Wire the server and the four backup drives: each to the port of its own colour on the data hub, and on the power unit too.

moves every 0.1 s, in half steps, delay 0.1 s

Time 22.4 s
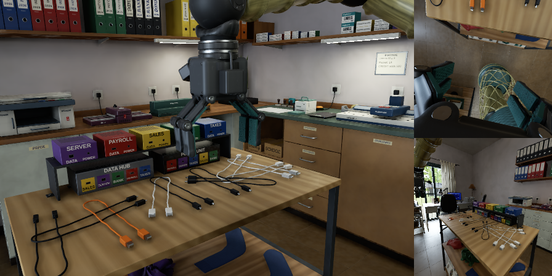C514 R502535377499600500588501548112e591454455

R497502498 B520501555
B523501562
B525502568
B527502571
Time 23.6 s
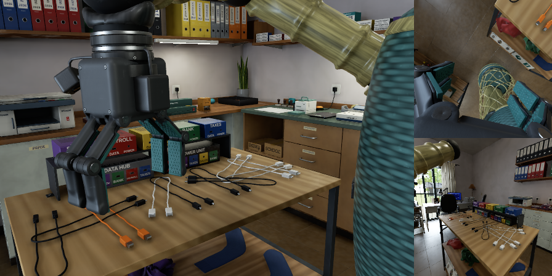C514 R476536335500600500556500583112e519454446

hold
hold
hold
hold
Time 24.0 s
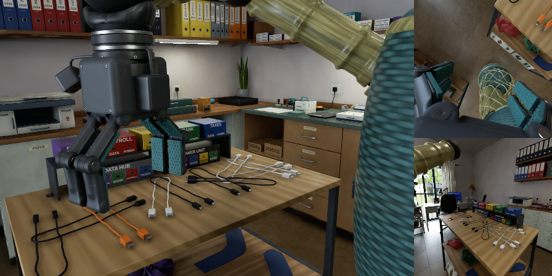C514 R476536336500600500556500583112e519454446

hold
R504506525500504500460
R511512554500510500460
R517516585498516499460
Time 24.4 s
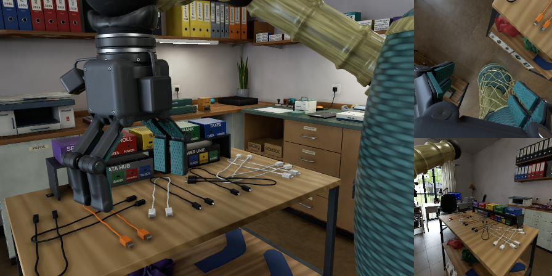C514 R476537339500600500558500582106e519454448

R522522604499520497461
R523526614499522497500
R522526616499522497500
R523524618499522497500e566510594
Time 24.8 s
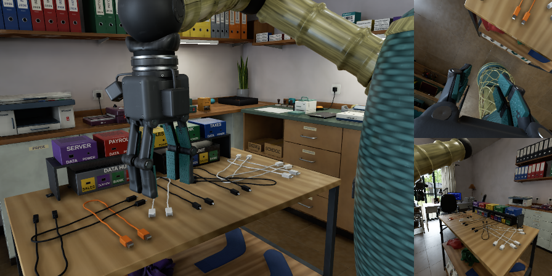C514 R481542363500600499570501572058e529456466

R524526621499522497500e573510591
R523526618499522497500
R523526618499522497500
R523526618499522497500
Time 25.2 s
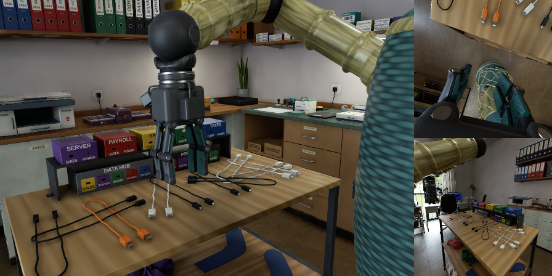C514 R486548389502600497581501559058e545459487

R523526618499522497500
R523524618500522500500
R521524617500522500500
R521524617499522497500
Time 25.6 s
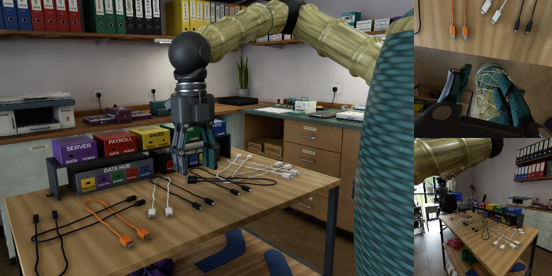C514 R492553416501600495590501544058e564465505

R521526617499522497500
R521526617500522500500
R521526617500522500500
R520526619498522499500
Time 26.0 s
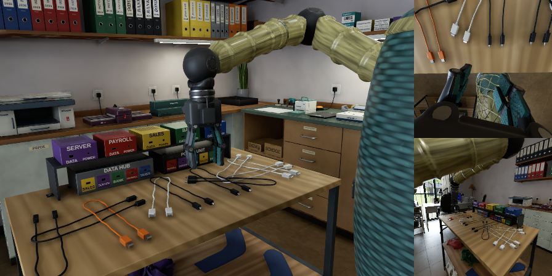C514 R497559442501600493596501528058e585473518

R520526619499522497500
R520526619501522498500
R520524619500522500500
R521524617500522500500
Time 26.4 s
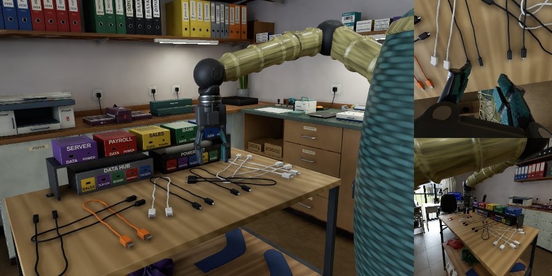C514 R502566469501600491599500511058e605481525

R520526619500522500500e571540517
R520526619500522500500e566542514
R520526619500524500500
R520524619500522500500
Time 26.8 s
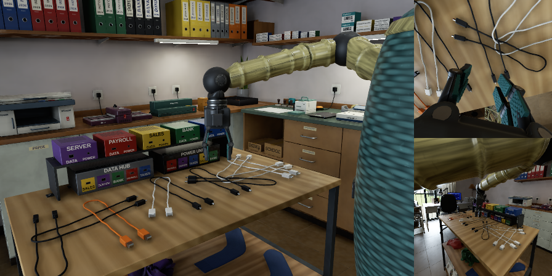C514 R507572496499599489600500494058e621491529

R520524619500522500500
R520524619500522500500
R519524618500522500500
R519524614500522500500
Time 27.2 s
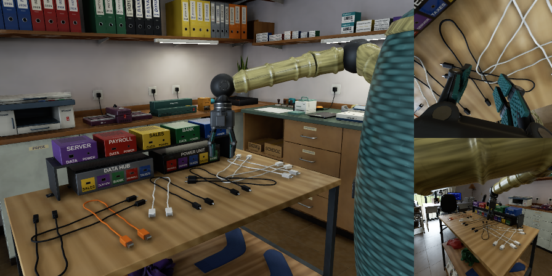C514 R513577522497599487597500477058e631497530

R517522606500520500500
R512516585500516500500
R508510559502512501500
R503504531502506501500
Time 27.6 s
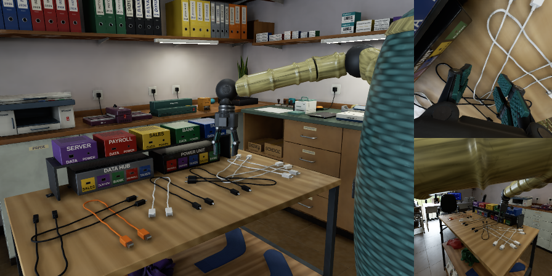C514 R517582543495599486593499464058e635501531

hold
hold
hold
hold
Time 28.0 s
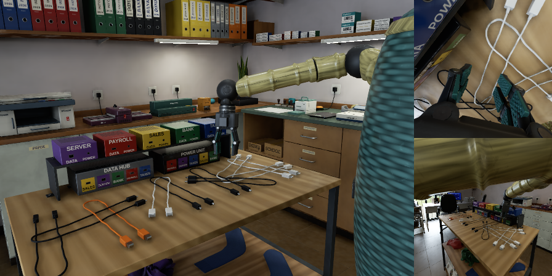C514 R517583546495599487593500462058e636501531

hold
hold
R497498496
hold
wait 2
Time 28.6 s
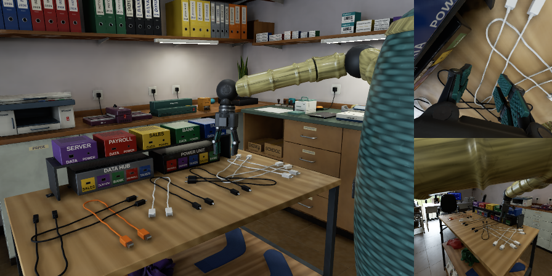C514 R517582546495599487593500462058e635501531

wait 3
R504520500500500500463
R511540501
R510548503
R503542502
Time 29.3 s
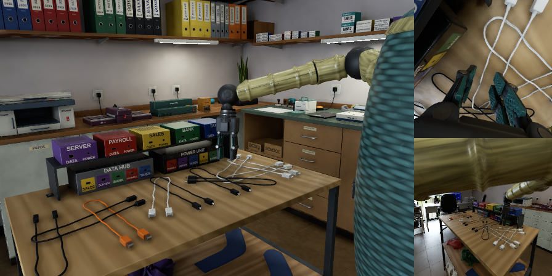C514 R518588546495599487593500462026e636503531

R501534498
R501528498
R501516498
hold
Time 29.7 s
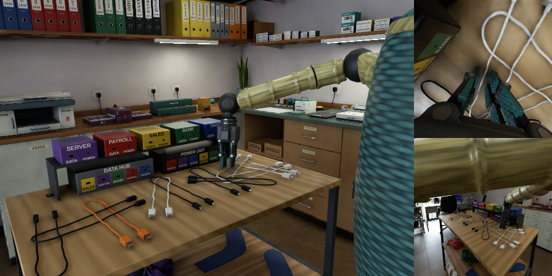C514 R518596546495599487593500462021e635505531

hold
R501504498500500500479
hold
hold
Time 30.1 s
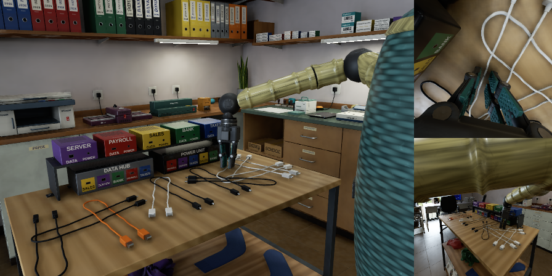C514 R519596546495599488593500462011e635505531

R498500499
hold
hold
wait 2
R496482491495500502500e504504500
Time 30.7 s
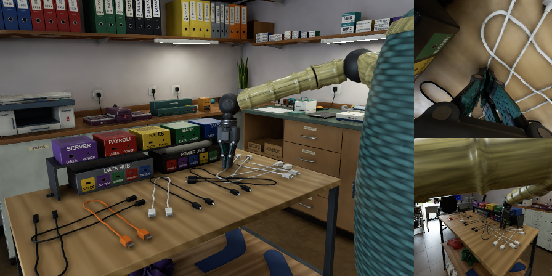C514 R519596546495599487593500462003e635505531

R492460482489500503500e512506500
R492446477487500507500e513498498
R491440475485500506500
R490436474485500506500
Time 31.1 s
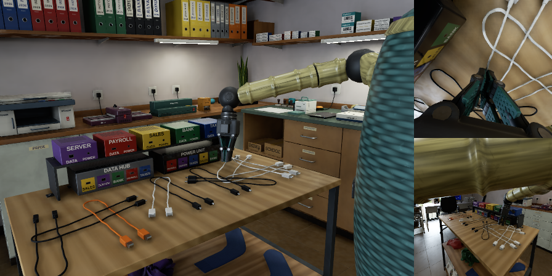C514 R517587543491598480593500462003e637505531

R489438475485500506500
R490440476486500504500
R492436477488500505500
R491436479489500503500
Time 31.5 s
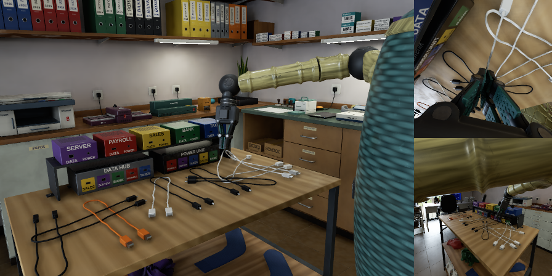C514 R515573537488595470593500462003e639503531

R491438479489500503500
R490444481491500504500
R493456484494500503500
R496476491
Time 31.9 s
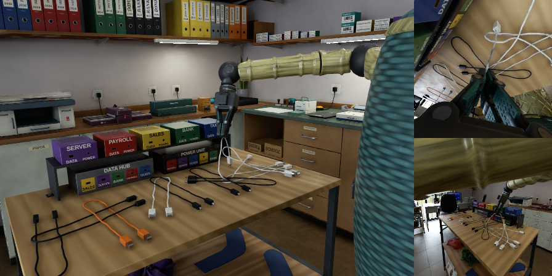C514 R513562534485592464593500462003e640500530

hold
R499498497
hold
hold
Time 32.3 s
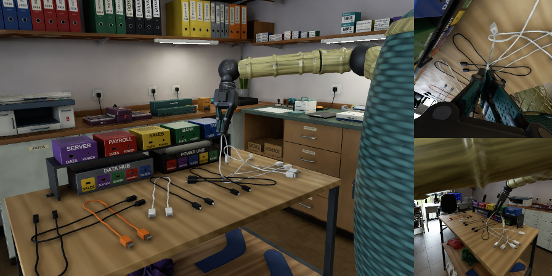C514 R513559533484591463593500462003e640500530

hold
hold
hold
hold
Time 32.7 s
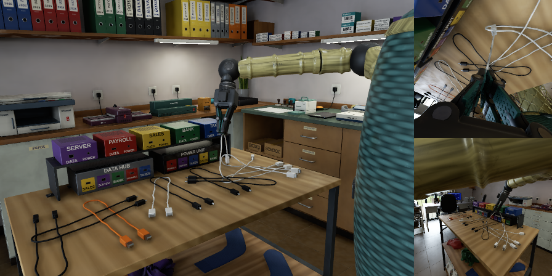C514 R513559533484591463593500462003e640500530

hold
hold
hold
hold
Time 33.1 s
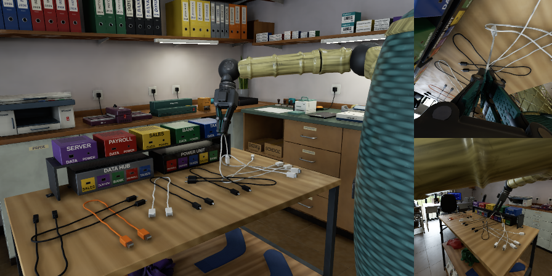C514 R513559533484591463593500462003e640500530

hold
R490488490495500502500
R478478481492500502500
R469472473488500505500
